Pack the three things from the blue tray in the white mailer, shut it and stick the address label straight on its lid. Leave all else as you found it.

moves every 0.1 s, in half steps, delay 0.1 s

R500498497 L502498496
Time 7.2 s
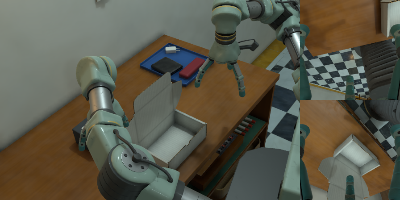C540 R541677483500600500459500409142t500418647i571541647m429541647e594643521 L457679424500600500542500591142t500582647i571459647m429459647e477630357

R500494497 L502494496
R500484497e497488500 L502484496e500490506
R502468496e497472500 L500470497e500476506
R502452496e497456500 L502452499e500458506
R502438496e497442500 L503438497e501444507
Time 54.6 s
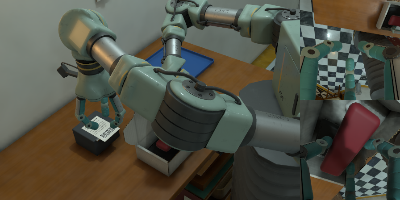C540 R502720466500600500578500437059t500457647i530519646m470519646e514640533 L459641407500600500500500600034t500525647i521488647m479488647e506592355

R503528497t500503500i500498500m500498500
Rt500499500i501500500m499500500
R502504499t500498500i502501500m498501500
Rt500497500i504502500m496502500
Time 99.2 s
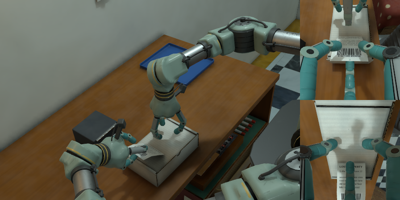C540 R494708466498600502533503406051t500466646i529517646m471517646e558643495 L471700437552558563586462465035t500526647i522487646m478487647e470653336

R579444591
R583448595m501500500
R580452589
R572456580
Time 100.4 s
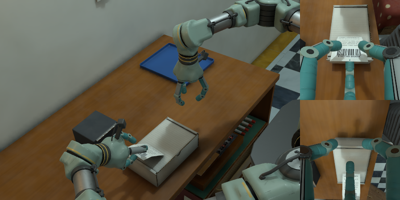C540 R513696488498600502533503406050t500467646i528516646m472517646e580634513 L471700437552559563586462465036t500526647i522487646m477486647e470653336

R495506488t500509500i492496500m507496500 L505482503
R486514478t500503499i495498499m504497499 L509468508m500501500
R476522468t500513495i483490493m517490493 L523466525
R472526463500502500500t500504500i496498500m503498500 L540474545
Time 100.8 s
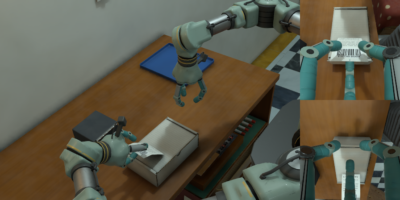C540 R512697486498600502533503406039t500472646i523514646m476514646e579634512 L472697438551559563586462465036t500526647i522487646m477487647e469652336

R472528461t500501502 L554484562
R473528462t500499503i503502504m497502504 L562490571
R473526462t500504499i494496498m506497498 L566492572
R476524465t500516493i480488490m520488490 L563494569
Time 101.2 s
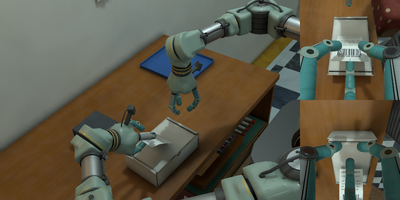C540 R507701480498600502532502405031t500476647i520512646m480512646e573637509 L479695446552559562586462465036t500526647i522487646m477487647e469652341

R484516474t500501500i501500500m499500500 L547494550
Rt500496502i507504503 L527496529
R498500494m489507506
hold
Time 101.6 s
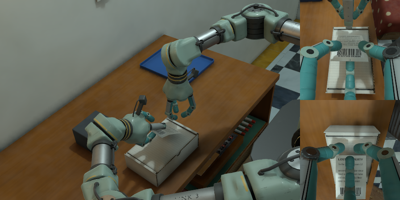C540 R504704477498600502533502405023t500479646i516509645m483509645e569639505 L485695454552559562586462465036t500526647i522487646m477487647e469653348

hold
Lm500499500
R503498500
L504498499
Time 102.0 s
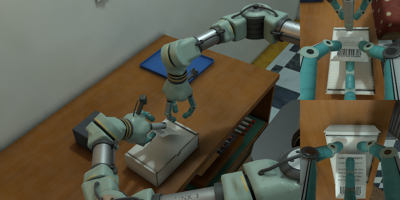C540 R504704476498600502532502405030t500477646i520511646m480512647e569639505 L485695454551559563586462465036t500526647i522487646m477487647e469653348

R503498500500502500500 L504510499
L504522499
L500534497
L499536496
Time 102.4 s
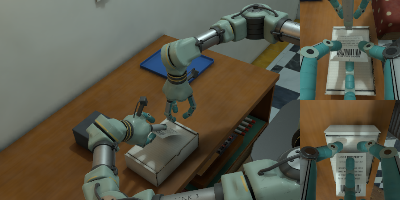C540 R504704476498600502532502405030t500477646i520511646m480512647e569639505 L486697454552559563586462465036t500526647i522487646m477486647e469653348

L495536491m500501500
R502498496 L494536490
R491508484 L493536488
R477518467 L493536488
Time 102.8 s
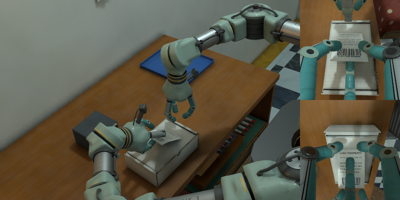C540 R504704476498600502532502405030t500477646i520511646m480512647e569639505 L484703453552559563586462465036t500526647i522487646m477487647e470657348

R464528454 L495538488
R460532450 L495536491
R464536454500498503500 L499526493
R475536464
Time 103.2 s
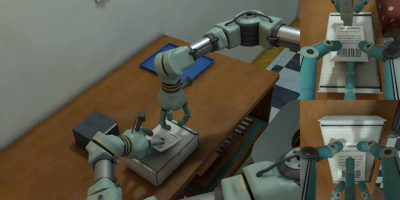C540 R498709470499600502532502405030t500477646i520511646m480512647e564642500 L483709451552558563586462465036t500526647i522487646m477487647e470660347

R485536479
R495536488
R499534496500500500500
R502532499 Lm500499500
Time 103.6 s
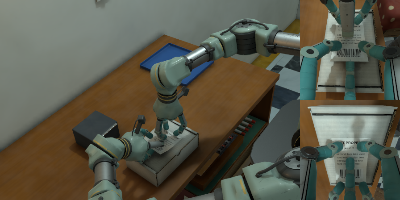C540 R495715466498600502532502405030t500477646i520511646m480512647e560646496 L483710451551559563586462465036t500526647i522487646m477487647e471661347

R503524500
Lm500500499
Rm498501501
hold
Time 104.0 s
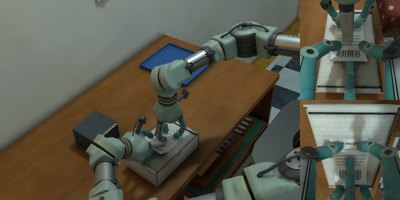C540 R495717466497600502533503405029t500477646i520511646m482511645e560648495 L483710451551558563586463465036t500526647i522487646m477485647e471661347

Rm497501502 Lm501502499
Rt500499501
Rt500501500i498499500m500499501
Rt500505499i494496498m505497499 Lm501502500
Rt500506497i491495496m507495497 Lm501501500
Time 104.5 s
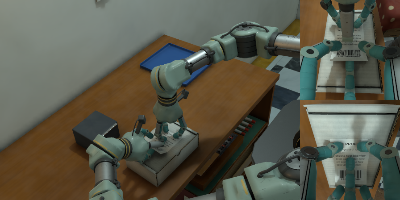C540 R495717466497600502533503405029t500478646i520512646m482511645e560649495 L483710451551558563586462465036t500526647i522487646m477487646e471661348

Rt500506498i493496497
Rt500503499i497498499m502498499 L501498502
Rt500500501i501501501m498501501
Rt500498502i503502502m497502502 L503498500
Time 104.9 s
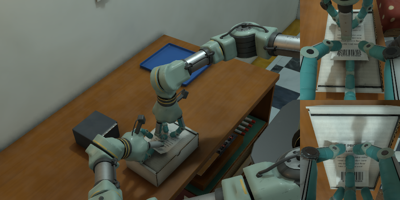C540 R495717467497600503532504405014t500483643i512507643m488507643e560649495 L483710451552559563586462465035t500526647i522487646m478488646e471661347

Rt500497502i504502502m496502502 Le498494507
Rt500497502i505502502m496502502
Rt500497502i505503502m495503502
hold
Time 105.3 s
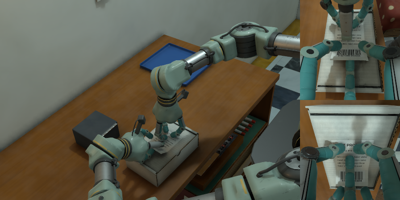C540 R495717467497600503532504405017t500481644i514508644m486508643e560649495 L483711451552558563586462465035t500526647i522487646m478488646e471660348

hold
Rt500497502m496503502 L499498496
Rm497502502 L494496490
Rt500498502 L489496483
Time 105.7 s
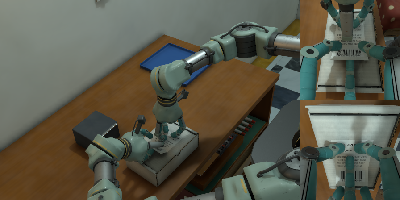C540 R495717466497600503532503405020t500481644i515508644m485508644e560649495 L483711451551559563586462465035t500526647i522487646m478488646e471660348

L483496480
L479496475
L478496474
L485496479
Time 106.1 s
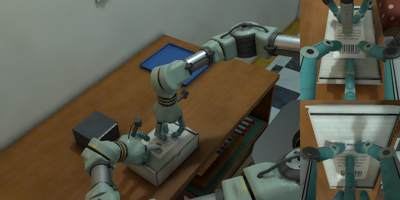C540 R495717466497600503532504405020t500481645i516509644m485508644e560649495 L480710448552559563586462465035t500526647i522487646m478488646e470660346

Rt500497502m496502502 L493496488
Ri503502502
hold
hold
R506496498 L490488488
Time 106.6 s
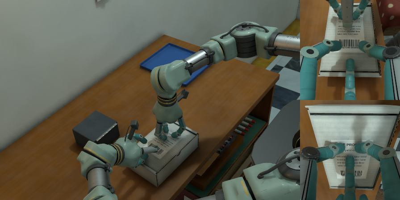C540 R495717466497600503532504405020t500481645i516509645m485508644e560649495 L478710446552559563586462465035t500526647i522487646m478488646e470659344

R503482495 L478478474t500504499i504498500m496498500
R494472484 L465462459t500505499i504497500m496497500
R482464473m498502501 L459452448t500504500
R470468458t500498500i502501500m498502501 L457442442
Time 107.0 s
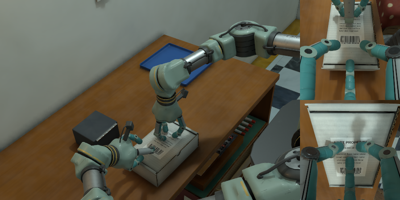C540 R494715465498600502532503405026t500479647i518511646m482510646e559648495 L474707442551559563586462465042t500529646i525486646m475486646e470658341

R462480448 L455440441
R460494450t500499500 L455440444
R464504454 L462448451
R476514468 L472462466
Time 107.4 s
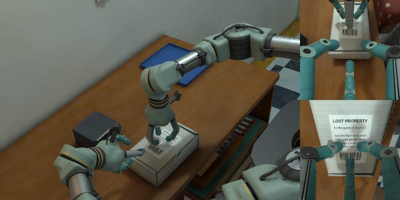C540 R488712458498600502532502405030t500477646i520511646m480512646e554645488 L467698433551559563586462465045t500530647i526485647m474485646e470653335

R487522482 L487478482
R496526493
R502528499
R504520499
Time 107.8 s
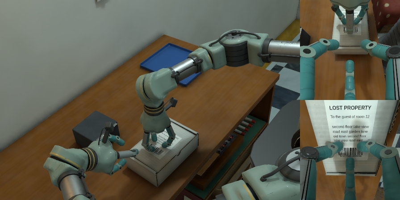C540 R485716455498600502532502405030t500477647i520512646m480512647e551647483 L464695430552559563586462465045t500530647i526485647m474485646e470650332

hold
R504510499
R506510500i500500501
R513510510m499500501
R524510522
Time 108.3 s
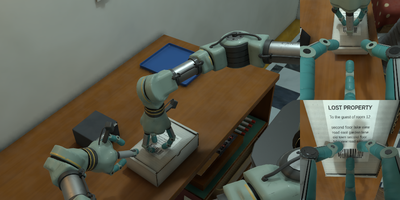C540 R485717455497600502532503405030t500477646i520511646m481512646e551649483 L464695429551559563586462465045t500530647i526485647m474485646e470650333

R533510533
R538510542t500499501
R540510545i502501501
R539506543t500493501i507503501m498501500 L504496502
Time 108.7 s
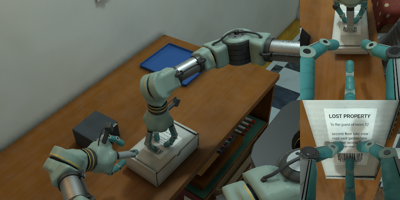C540 R488717457497600501533502405030t500478646i518511646m478512647e554649487 L464695429552558563586462465045t500530647i526485647m474485646e470650333

R531488534t500488501i511505501m495503500
R522466523t500491501i509504501m498501500
R520444520t500485500i515507500m491505500
R524428522t500493500i507504500m494504500
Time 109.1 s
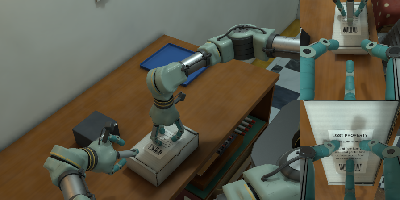C540 R493716463498600502532502405043t500469647i526515647m475514647e558648492 L464695430552559563586462465045t500530647i526485647m474485646e470650333

R544428544t500497500i503502500m495503500
R565432568t500502500i499500500
R580436589
R587440597
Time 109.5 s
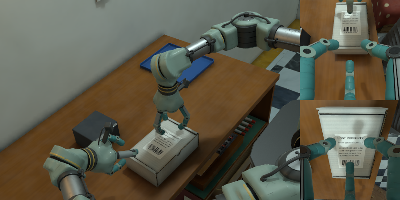C540 R497705468498600502532503405056t500464647i532518647m469518647e562640499 L464695429552558563586462465045t500530647i526485647m474485646e470650332

R584442594
R576448585
R554462559
R533478533
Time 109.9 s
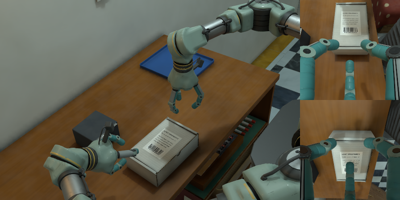C540 R510697483497600502532503405056t500464647i532518647m469518647e576634511 L464695430552559563586462465045t500530647i526485647m474485646e470650332

hold
hold
hold
hold
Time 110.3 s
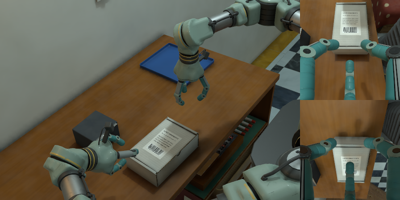C540 R514694487498600502532502405056t500464647i532518647m469518647e580633513 L464695429551559563586462465045t500530647i526485647m474485646e470650332

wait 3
R506498500 L506496500
hold
hold
L504496499
